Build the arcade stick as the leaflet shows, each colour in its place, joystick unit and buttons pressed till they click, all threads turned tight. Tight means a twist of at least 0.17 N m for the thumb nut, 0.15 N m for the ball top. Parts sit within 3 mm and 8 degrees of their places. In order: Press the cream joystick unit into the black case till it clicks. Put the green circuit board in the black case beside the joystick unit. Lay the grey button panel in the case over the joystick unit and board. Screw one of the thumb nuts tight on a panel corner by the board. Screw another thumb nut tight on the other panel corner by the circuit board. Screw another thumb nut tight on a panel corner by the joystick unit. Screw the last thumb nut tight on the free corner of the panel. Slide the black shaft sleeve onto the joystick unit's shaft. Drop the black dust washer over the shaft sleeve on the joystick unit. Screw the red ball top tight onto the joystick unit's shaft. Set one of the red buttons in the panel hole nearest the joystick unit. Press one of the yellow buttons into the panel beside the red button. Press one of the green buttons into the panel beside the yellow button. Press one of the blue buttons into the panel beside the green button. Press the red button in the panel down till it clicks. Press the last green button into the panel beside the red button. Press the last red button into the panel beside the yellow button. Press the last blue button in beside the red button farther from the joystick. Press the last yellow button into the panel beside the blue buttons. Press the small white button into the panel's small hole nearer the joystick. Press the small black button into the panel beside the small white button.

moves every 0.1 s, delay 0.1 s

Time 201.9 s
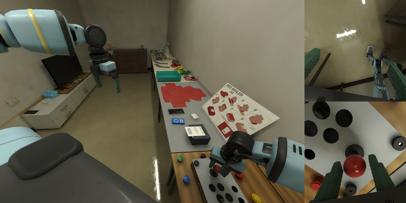C536 R579639299501600500416501554043e623562240 L448563358500600500589500455110e394505302

R500500500500448500500
R500501500500468500500
R500500500500493500486
R500500500500522500500e500499501
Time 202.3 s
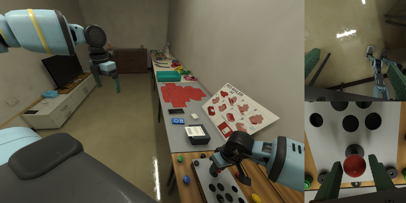C536 R579639299501600500402500480043e623560241 L448563358500600500589500455110e394505302

R500500500500545500500
R500500500500554500500
R500500500500555500500
R499500500500555500495
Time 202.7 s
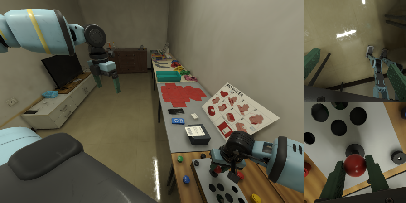C536 R579639298501600500405501532033e623561240 L448563358500600500589500455110e394505302

R499500500500555500500
R499500500500556500500e500503499
R499500500500556500500
R499500500500555501500
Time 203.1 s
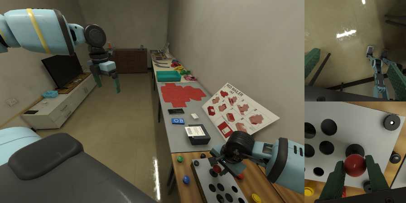C536 R579639298501600500461500592033e623563239 L448563358500600500589501455110e394505302

R499500500500555501500
R499500501500555500500
R499500501500555500500e499503500
R499500501500556500500
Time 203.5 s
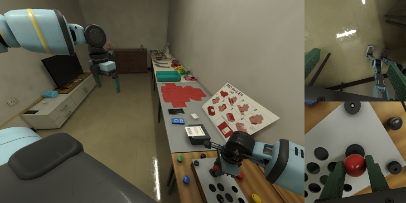C536 R579639298501600500542500591033e623566238 L448563358500600500589500455110e394505302

R499500501500556500500
R499500501500555501500
R499500501500555501500
R499500501500555500500
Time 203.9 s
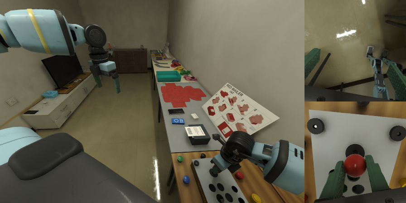C536 R579639298501600499596499528033e623569238 L448563358500600500589500455110e394505302

R499500501500556500500e499505499
R499500501501556500500
R500500501501555500500
R500500501500555500500
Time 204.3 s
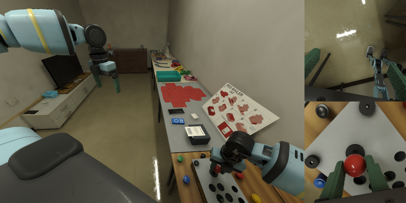C536 R579639298501600500585499447033e622572237 L448563358500600500589500455110e394505302

R500500501500555501500
R500500501500555500500e499506498
R500500501500556500500
R500500501500556500500
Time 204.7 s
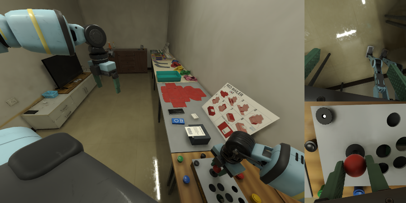C536 R579639298501600499517499401033e622575236 L448563358500600500589500455110e394505302

R500500501500551500500
R500500500500532500500
hold
R500500500500502500500
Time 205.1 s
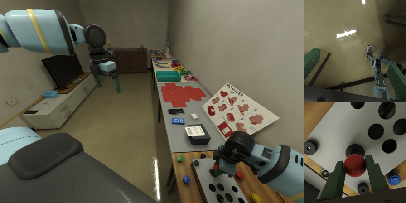C536 R579639299501600500450500414033e621579235 L448563358500600500589500455110e394505302

hold
hold
R500500500500476500510e502493502
R500500500500453500500
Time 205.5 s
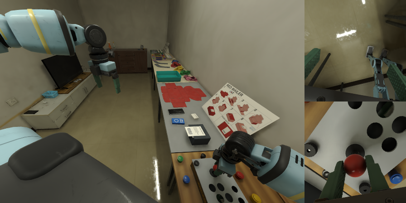C536 R579639299501600500448500415033e621579235 L448563358500600500589500455110e394505302

R500500500500445500500
R500500500500445500500
R500500500500444500500
R500500500500444500500
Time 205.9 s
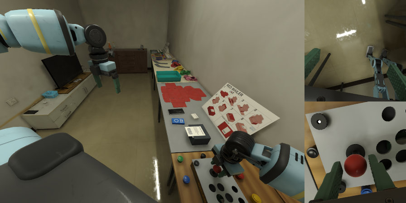C536 R579639298501600499522499403043e622575236 L448563358500600500589500455110e394505302

R500500500500445500500e502490502
R500500500500445500500
R500499500500445500500
R500500500500444501500
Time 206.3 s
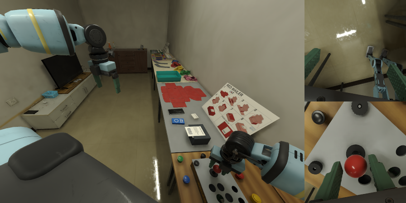C536 R579639299501600499588499452043e622571237 L448563358500600500589500455110e394505302

R500500500500444501500
R500500500501445500500e501491502
R500500500501445500500
R500499500500445500500
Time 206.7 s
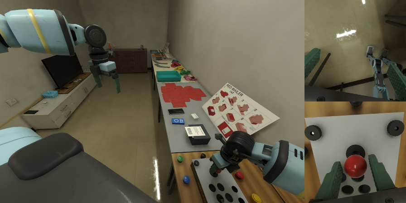C536 R579639298500600499597500524043e623568238 L448563358500600500589500455110e394505302

R500500500500445500500
R500500501500444500500
R500501500500444500500
R500500500500445500500e500492503
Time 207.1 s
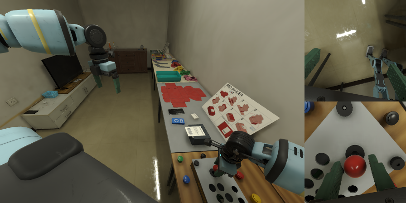C536 R579639299501600500537500593043e623566239 L448563358500600500589500455110e394505302

R500499500500445500500
R500499500500445500500
R500500499500445500500
R500500500500445500500
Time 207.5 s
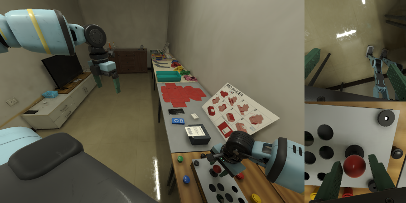C536 R579639299501600500455501589043e623563240 L448563358500600500589500455110e394505302

R500500500500445500500
R500500500500444500500e499493503
R500500500500444500500
R500500501500449500500
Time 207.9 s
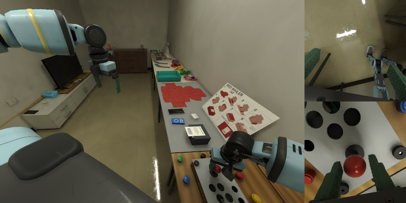C536 R579639298500600500403501525043e623561240 L448563358500600500589500455110e394505302

R500501500500468500500
R500500500500493500486
R500500500500522500500
R500500500500545500500
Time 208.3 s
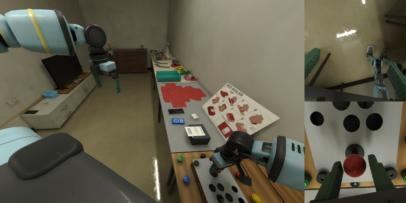C536 R579639299501600500403500477042e622560241 L448563358500600500589500455110e394505302

R499500500500554500500e500502500
R499500500500555500500
R499500500500555500495
R499500500500555500500
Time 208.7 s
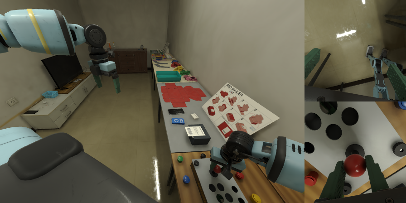C536 R579639299501600500414501551033e623561240 L448563358500600500589501455110e394505302

R499500500500555500500
R499500501500556500500
R498500501500556500500e500504499
R498500501500555500500
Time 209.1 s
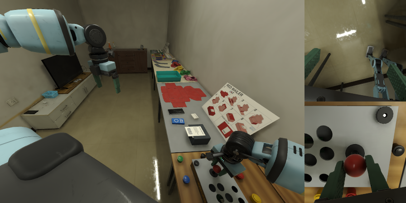C536 R579639298501600500481501598033e623564239 L448563358500600500589501455110e394505302

R498500501500555500500
R498500501500555501500
R498500501500555501500
R498500501500555500500e499504499
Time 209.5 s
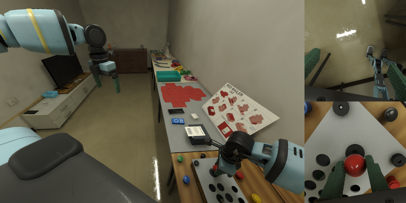C536 R579639298501600499561500580033e623567239 L448563358500600500589501455110e394505302

R499500502500556500500
R499500502501556500500
R499500502501555500500
R499500502501555500500
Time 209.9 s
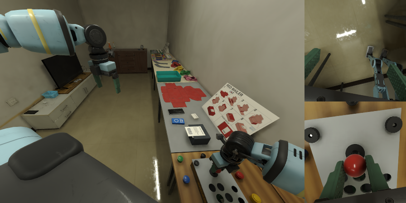C536 R579640298501600499598499518033e622569238 L448563358500600500589500455110e394505302

R499500502500556500500e499505499
R499500502500555500500
R499500502500555500500
R500500502500556500500
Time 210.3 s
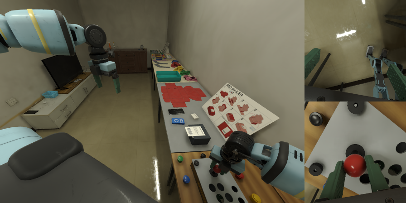C536 R579640298501600499572499431033e622572237 L448563358500600500589500455110e394505302

R500500502500556500500
R500500501500555500500
R500500501500555500500e499506499
R500500501500552500500
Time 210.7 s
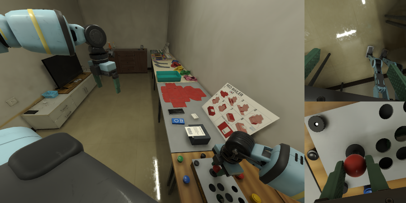C536 R579640299500600499506499400033e621577236 L448563358500600500589500455110e394505302

R500500501500532500500
R500500501500511500500
hold
hold
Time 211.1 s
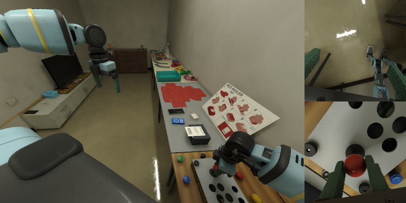C536 R579640298500600500449500414033e621578235 L448563358500600500589500455110e394505302

R500500501500476500510
R500500501500453500500
R500500500500445500500
R500500500500444500500
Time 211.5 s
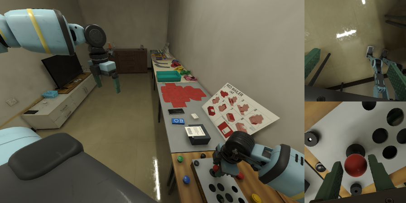C536 R579640299500600500480500402043e621577236 L448563358500600500589500455110e394505302

R500500500500444500500e502489503
R500500500501445500500
R500499500501445500500
R500500500500444500500
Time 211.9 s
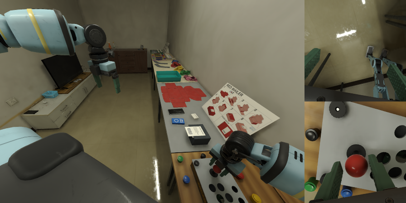C536 R579640299500600500560500420043e622573237 L448563358500600500589500455110e394505302

R500500500500445500500
R500500500500445500500
R500500500500445500500e501490503
R500500500500445500500
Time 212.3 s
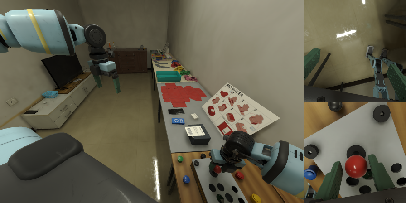C536 R579640299500600500598500482043e622570238 L448563358500600500589500455110e394505302

R500499500500444500500
R500500499500444500500
R500500500501445500500
R500500500500445500500
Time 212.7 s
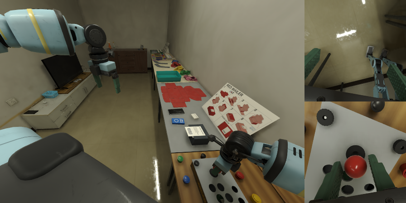C536 R579639298501600499572500570043e623567239 L448563358500600500589500455110e394505302

R500500500500445500500e500492503
R500500500500445500500
R500500500500445500500
R500500500500444500500
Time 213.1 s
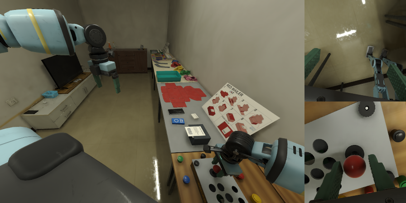C536 R579639298501600500496500600043e623564239 L448563358500600500589500455110e394505302

R500500500500444500500
R500500500500445500500
R500500500500445500500e499492503
R500500500500445500500
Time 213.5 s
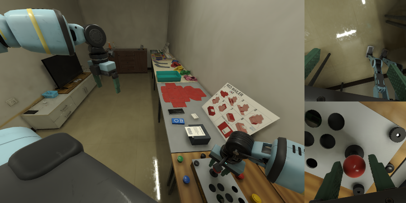C536 R579639299501600500422501563043e623562240 L448563358500600500589500455110e394505302

R500499500500445500500
R500501500500448500500
R500500500500468500500
R500500500500493500485
